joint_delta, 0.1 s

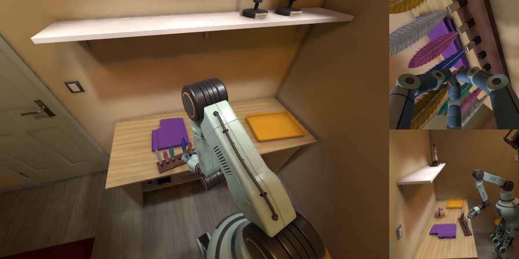R joints -5 54 143 0 -81 -121, 443 45 124, 85 9 -52, -35 83 -43, 9, tips 0 -13 146, 10 6 145, -11 7 146. Torso joints 304. Base. Camera 42 180 834, 60 -26 -76, -40 -92 0

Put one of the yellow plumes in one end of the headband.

R612475512397516471491t500511495i492496496m511487492
